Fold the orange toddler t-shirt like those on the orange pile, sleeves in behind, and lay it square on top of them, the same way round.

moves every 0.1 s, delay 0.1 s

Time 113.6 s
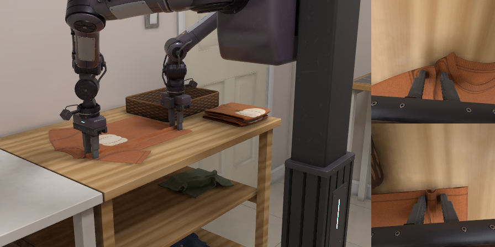C517 R489631665500600500574500432022e547514663 L425631594500600500426499567022e442516537

hold
hold
R502501499500500500494 L501502498500500500495
hold
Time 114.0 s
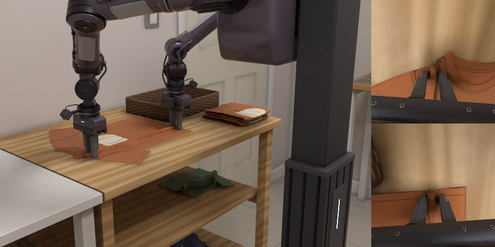C517 R489631665500600500574500432017e548514663 L425631594500600500426500567017e442516537

R501502500
hold
R502502500500500499494 L501502499500500499494
hold
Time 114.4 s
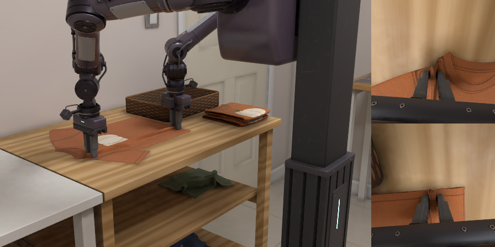C517 R489631665500600500574500432011e547514662 L425631594500600500426500567011e442516537

L502503498
hold
R502501499500500500496 L501502498500500500496
hold
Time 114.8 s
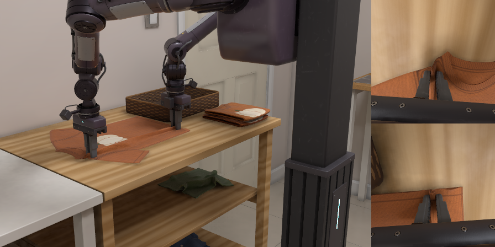C517 R489631665500600500574500432006e547514662 L425631594500600501426500567006e442516536

R501502500
hold
hold
L501502499499500500500
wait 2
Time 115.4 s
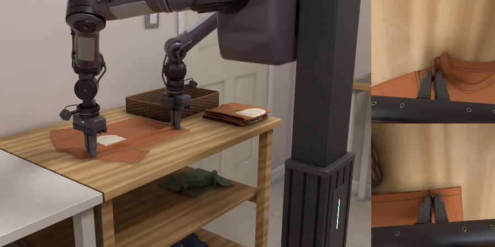C517 R489631665500600500574500432006e547514662 L425631594500600500426500567006e442516537

hold
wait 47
R501499500 L501499498
R501496500 L501496498
R501492500500500501500 L501492499500500501500
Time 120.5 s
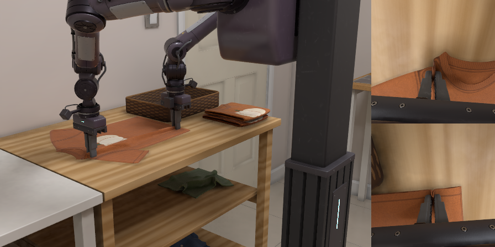C517 R489631665500600500574500432005e547514663 L425631594500600500426500567005e442516536

R501489499 L501488499
R502487499501500501500 L501486499501500501500
R501486499501500501495 L501486500
R500484500 L500485499
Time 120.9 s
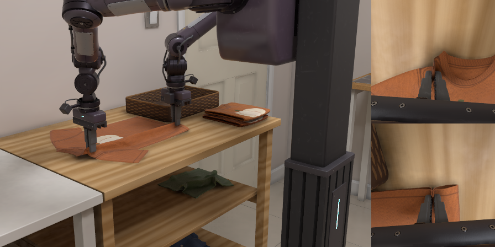C517 R489625665499600501574502433005e550510664 L425625594499600501426499567005e441513534

R500484501 L499484500
R500483501 L500483500501500501500
R500482500501500500500 L501482500
R501481500501500501500 L500481500
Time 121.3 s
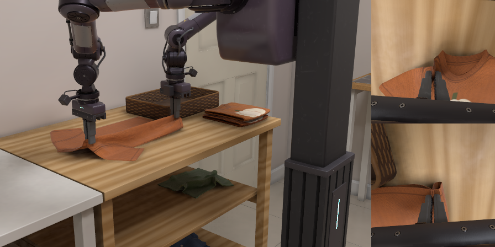C517 R488618666499600501574502432004e552506666 L425618594498600502426497568005e440509531

R500481500 L500481500
R500481501501500501500e500487500 L499480500501500501500
R500480502502500501500e502487501 L499480500501500502500
R499479501502500502500e503490501 L499480501502500502500e499488497
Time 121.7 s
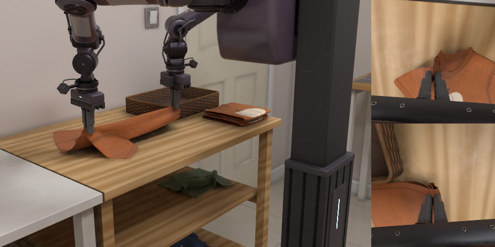C517 R488610666497600503574505433004e554500667 L424610595496600503426495567005e439504528

R499480501 L500480500
R499480502501500502500 L499479501501500502500
R500482502502500502500 L500481501501500502500
R499482502 L500481501
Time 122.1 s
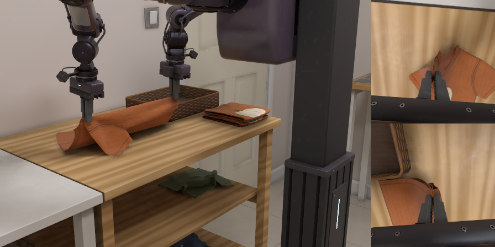C517 R487601667494600505574508433004e557496668 L423601596494600505426492567005e439499526

R499482501501500501500 L499482500501500501500
R499482501501500501500 L499483500502500502500
R499484502502500502500 L499484500
R499485502 L499485500501500501500
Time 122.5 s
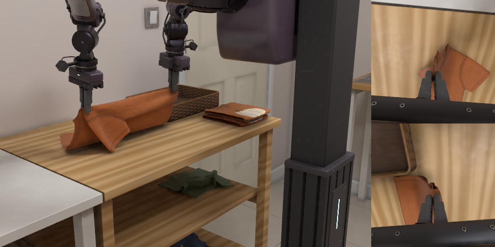C517 R486594668492599507573511433004e559492668 L422594596492599507427489567005e438496523

R500486501501500501500 L500486500501500501500
R500487501501500501500 L500488501501500502500
R500489501501500501500 L499489500
R500491501e498494498 L500490500
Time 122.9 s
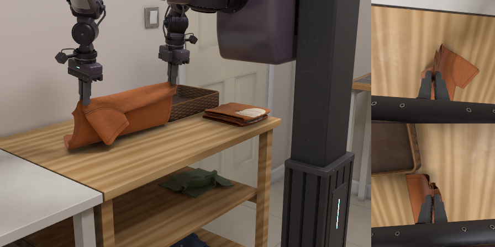C517 R485588669490599509573513433004e561490669 L422588596490599508427487567005e438494521

R500492501 L500492500501500501500
L501495500
R501498500501500501500
hold
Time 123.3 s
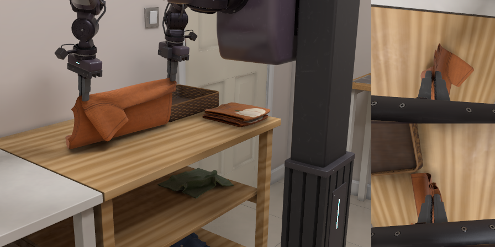C517 R485586669490599509573514433004e561488668 L422586597489599509427486567005e438493521

hold
hold
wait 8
R500500499501500501500 L500500499501499501500
R500502500503500503500 L500502499503499503500
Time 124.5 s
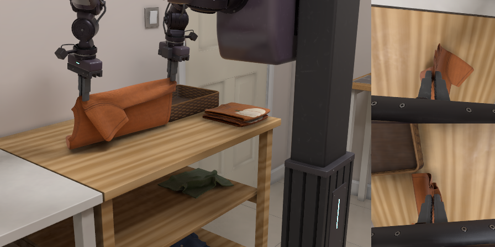C517 R485586669489599509573514433004e561488668 L422586597489599509427486567005e438493520

R501503500504499505500 L501503499504500504500
R501503500505499505500 L501503499505500505500
R502504500506500506500 L501504499505500506500
R502505499506500506500 L501504499506500507500e500500493
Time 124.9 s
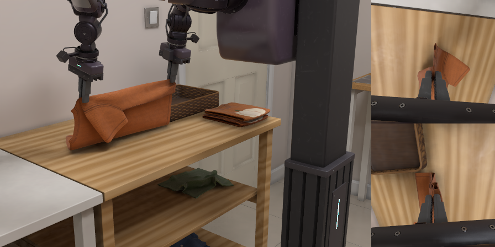C517 R485588670482597516572524435004e565489670 L421588597482597516428477565005e438495516

R501505499506500507500 L502504499507499507500e500501491
R502505499507499508500 L502505499507499507500e499506490
R502506498508499508500 L502506498507499508500
R502507498508499508500 L503507498508500509500
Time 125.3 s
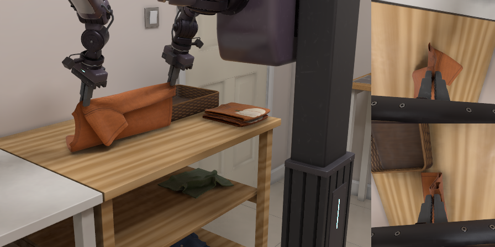C517 R485591669471593525569538439004e569491671 L422591597472593525431463561005e438496510

R503507498508499509500 L503507497508500509495
R503506497508499510500 L504507497508499509500
R505508496507500508500e510515503 L505507496507499508500
R506508496506500506500e508516503 L506508495506500506500
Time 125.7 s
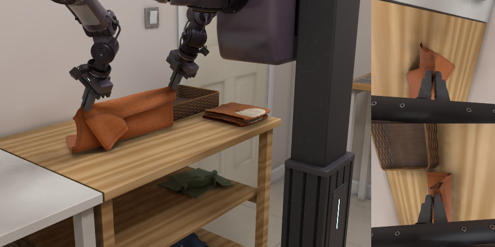C517 R486594668459584535564554445004e573496673 L423594595459585535436447555004e438500505

R506508495504500504500 L507508495504500504500
R507509494502500503500 L507509493503500502500
R508509493502500502500e505512501 L508509492502500502500
R509509492502500502500e508516501 L509509492502500502500
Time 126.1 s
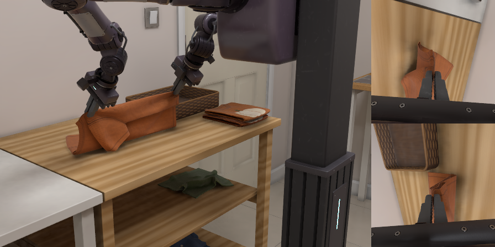C517 R489598666455580539561560448004e576500673 L426598593455580539439440552004e439502501

R510509492502500502500e507514501 L510509492502500502500
R511509492502500502500 L510508491502500502500e503512491
R510508492502500502500e507510500 L510507492502500502500e502513491
R509508491501500502500e510514500 L510508491502500502500e502512491
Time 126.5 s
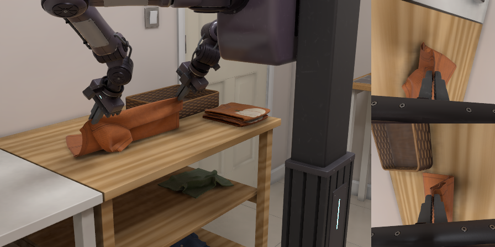C517 R493602663452578541559563449004e579505674 L430602590452578541441437550004e439507497

R509507491501500502500e508511500 L509508491501500502500e502511493
R509506493502500502500 L509507492501500502500e502509494
R509506493 L509506493e502509493
R508506493501500501500e505507500 L508506493502500501500e502507494
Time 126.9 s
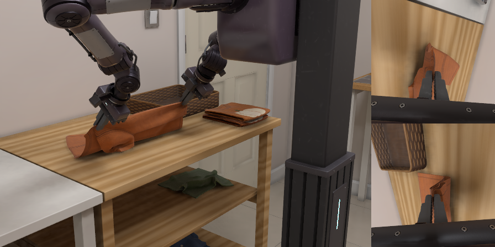C517 R496606660451576543557566451004e582509674 L434606586450576542443435550004e441511494

R507505494501500501500e507509499 L506504494e502506495
R506504496e505507499 L505503495501500501500e502506496
R504502498501500501500 L504502497
L502500499
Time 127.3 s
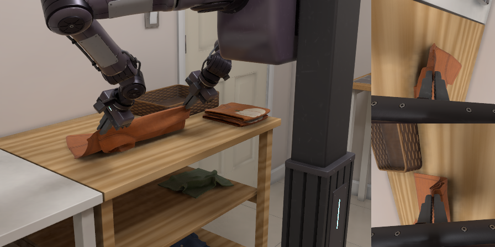C517 R499608658450575544557567451004e584512674 L436608584449575543443433548004e442513491

R501499499
hold
hold
hold
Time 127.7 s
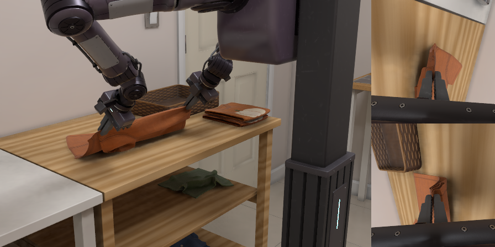C517 R499608657449574544556567452004e584512674 L436608584450575544443433548004e442513491

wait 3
R502500498 L502500497500500501500
R504501496e504505500 L505501496
R507503494501500501500e506508499 L507502494501500501500
R508504494e505506499 L508502493e502506495
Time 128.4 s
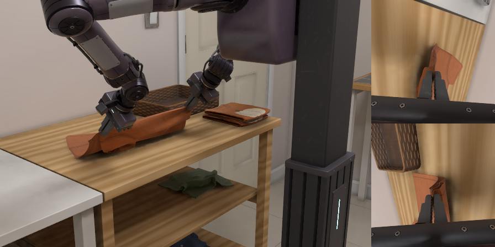C517 R500609656449574544556567452004e586513674 L438609583449574544444433548004e442513491

R509504493501500501500e504505499 L509503493501500501500e502507494
R509505492501500501500e503505499 L509505492501500501500e502507496
R510507492501500502500e502506499 L509506491501500502500e503508495
R509507492e501507499 L509506491e504510495
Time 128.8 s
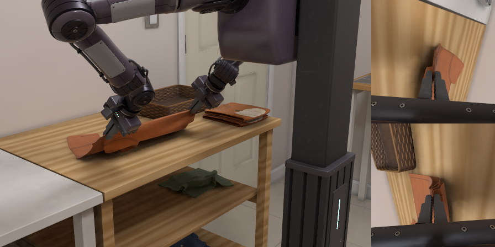C517 R504612653448572545555569453004e588516673 L441611580448573545445431547004e443517488

R510508492501500501500e501508498 L510507491501500501500e503511497
R510508492e500509498 L510508492e504512496
R509509492501500501500e499510498 L509509492501500501500e504513497
R508509493e498511498 L508509493e504512499
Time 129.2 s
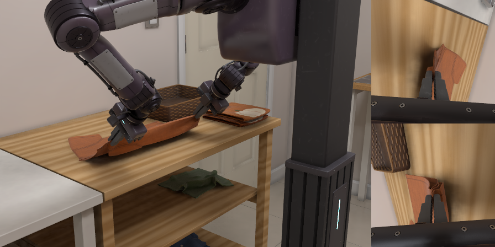C517 R508615650447572546554570453004e588519672 L445615576447572545446430547004e445522486

R508509494e497509498 L507509494501500501500e503511500
R507508495e496508498 L507508495e503509501
R505507495501500501500e497508498 L506507495e502508501
R505506496e498507498 L504505496e502506500
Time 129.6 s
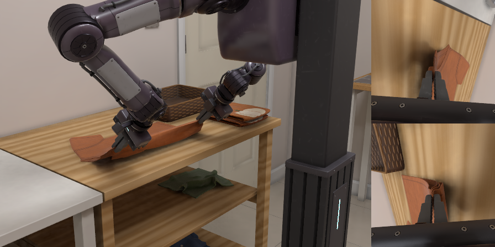C517 R511619647447571546554570454004e586523671 L448619574447571546446430546004e447526486

L502503497
hold
R501500499
L501499500
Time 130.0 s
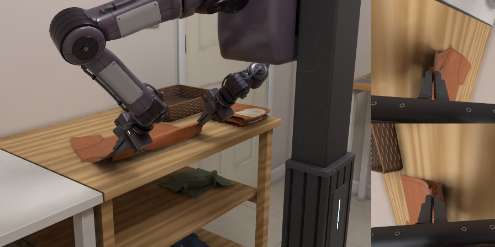C517 R511620647446571546554571454004e586524671 L448620573447571546446430546004e447527486

hold
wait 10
R503501498 L503501498
R504502497e503504499 L504502497
R505503496e504507498 L505503495
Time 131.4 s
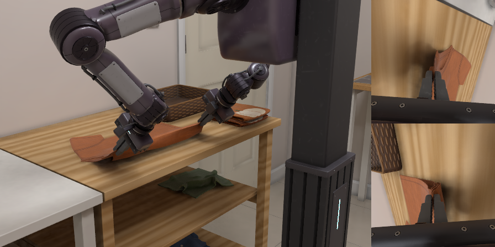C517 R512621646447571546554571454004e586525671 L449620573447571546446430546004e447527486

R506504495e503507498 L506504495e503506499
R507505494e500507498 L507505494e504508498
R508505494e499507498 L508506493e504508498
R508505493e500508497 L508506493e504508499
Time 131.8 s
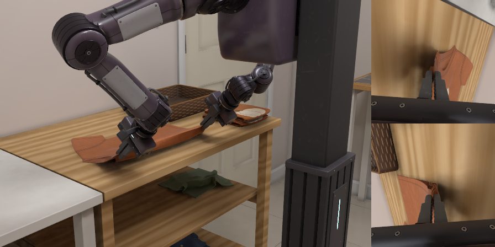C517 R514623644447571546554571454004e586528670 L452623571447571546446430546004e448530485

R508505493e499508497 L508506493e504508499
R508506493e499509497 L508506493e504508498
R508506493e500509497 L508506493e504508498
R508506493e501510496 L507505493
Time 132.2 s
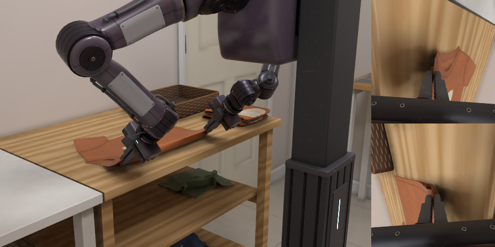C517 R518626641446571546554571454004e585532668 L455626568447571546446430546004e450534485

R508505494e501509496 L507505494
R507504494e502507497 L507504495
R506503494e503507497 L506504495
R505503496e504507497 L505503495
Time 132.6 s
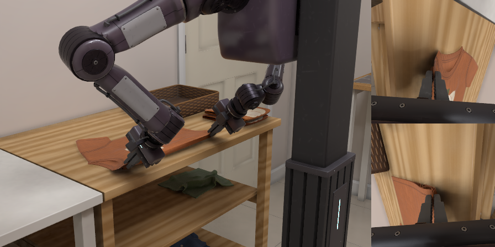C517 R520628639447571546554571454004e586536666 L458628566447571546446430546004e451536485

R504502497e504505498 L504502496
R502500498 L503501498
hold
hold
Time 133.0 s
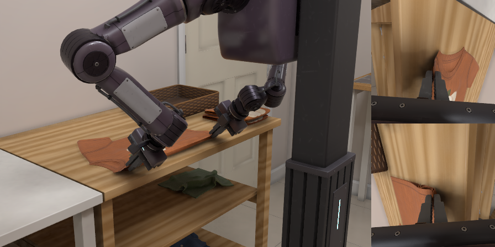C517 R521629638446571546554571454004e587538666 L458629565447571546446430546004e451536486

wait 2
R502499499500500500510 L502499499500500500510
R503499498500500500515e507502499 L502498498500500500514e503502496
R503498498e510503498 L502498498
Re508503498 L502497498
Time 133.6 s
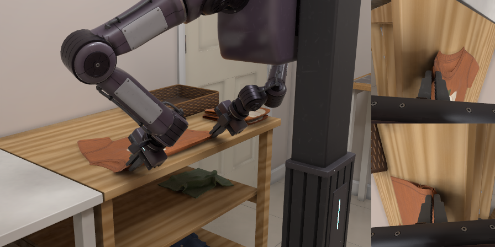C517 R522628638447571546554571454008e589539665 L459628565447571546446430546018e452537484

R501498499
hold
hold
hold
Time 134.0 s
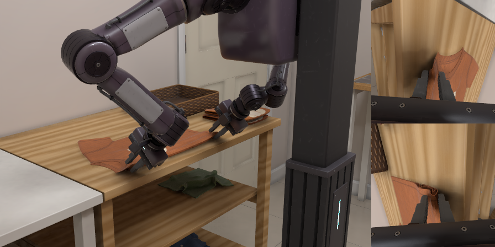C517 R522628638447571546554571454019e590539665 L459628564447571546446430546018e452537484

hold
hold
R503499497 L503499498
R505499495499500500500e507503498 L505499496
R506499494499500499500e510503497 L507499494
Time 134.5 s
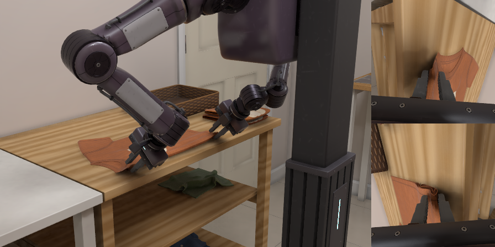C517 R523628637447571546554570453019e591540665 L460628564447571546446430546018e452537484

R507499495e509503497 L507499494499500499500
R507498495499500499500e508502498 L507498495
R507498495e508502498 L506498495499500499500
R506497495499500499500e508502498 L506497495
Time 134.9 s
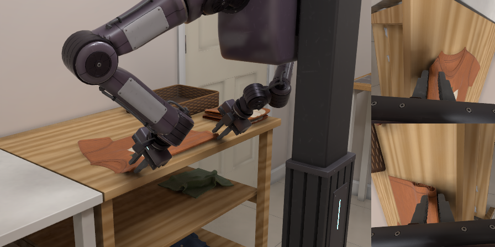C517 R525627635448573545555569453019e595541663 L463627561448573545445431547018e453537483

R505496495499500499503e508501498 L505496495499500499503e503498493
R504496496499500498500e509499499 L505496496498500498500
R503495497498500498506e511496500 L503495497498500498506
R501492498496500496500e519490502 L501491500497500496500
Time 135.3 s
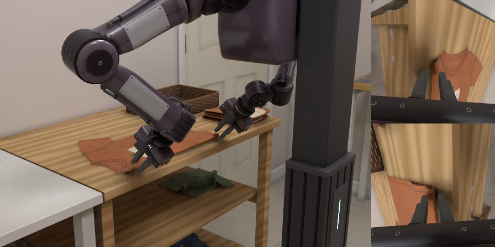C517 R527626633450575543557566451019e599541663 L464626560450575543443434549024e453535481

R500488500494500494509e528484501 L501489501495500493504
R499486501494500494500e530482500 L499486502494500493500
R498485501494500494500e527485497 L499484502495500494500
R497484500495499495504e523490495 L499485502495501495504
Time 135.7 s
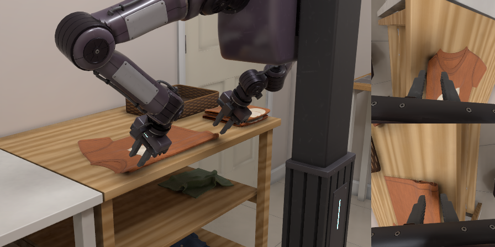C517 R525620634457583537562556445028e610534663 L463620561457582537437443553028e453526475

R498486500496499495500e519496495 L499487502495501495500
R499489501496499495500e512504492 L499488502496500495500
R498489502496499496500e506511491 L498489501496500495500
R498489503496500496504e499519491 L497490501496500495503
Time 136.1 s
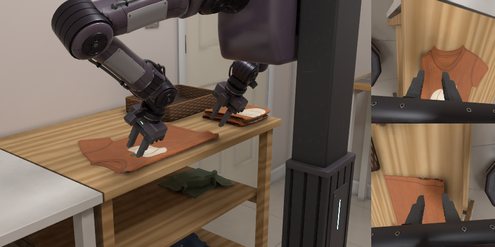C517 R524614634463587531566549443032e616535660 L462614563463587532434451557032e452521473

R498491505496500495500e490524490 L496491501495500495500
R497492506496500494500e481524494 L496492502494500495500
R495492507495500493500e472521498 L494492504494500494500
R492491509494500493504e467514503 L492492506494500494504
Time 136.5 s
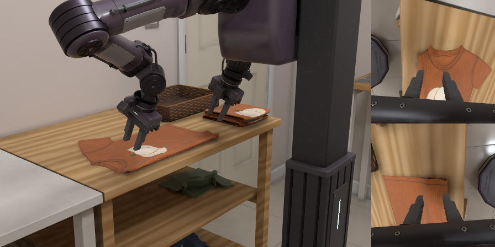C517 R522610637470592525570539440036e610544658 L460610564471592526430461560035e449522479

R489491510494500493500e463497514 L490492508493500494500
R487492511495500493500e462479524 L488492510493500494500
R487492513495500493500e466472524 L487493511494500494500
R487493513495500494503e471475517 L487493512494500494504
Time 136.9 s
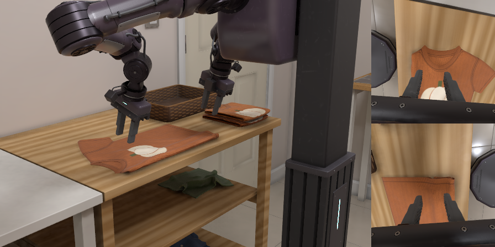C517 R517607642480596517573526437040e595537665 L454607569480596517427474563039e445523488

R487494512495500494500e474480512 L487494512495500494500
R486494512495500494500e475483509 L487495513495500495500e492496522
R486495512495500495500e478485506 L486496512496500495500e492491523
R487496512496500496503e480487505 L487496512496500495500e493489522
